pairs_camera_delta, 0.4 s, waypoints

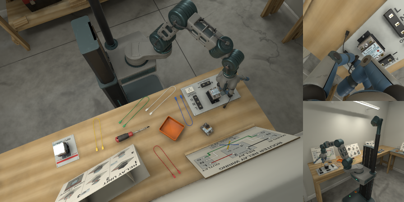R 395 -58 1095, 19 44 88, -36 -80 48, 2, tips 0 -8 158, -24 0 99, 0 13 157, -126 0 136. Base. Camera 1996, -7 -38 -92

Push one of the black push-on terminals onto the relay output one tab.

position x=+16 y=-23 z=-57 rotation rx=+7.4 ry=+15.5 rz=+11.8 grip=-2 thumb thumb_x=+0 thumb_y=+3 thumb_z=-2 index index_x=+0 index_y=+0 index_z=+1 middle middle_x=+0 middle_y=-6 middle_z=-2 ring ring_x=+0 ring_y=+0 ring_z=-1 | base forward=+0 left=+0 turn_left=+0.1
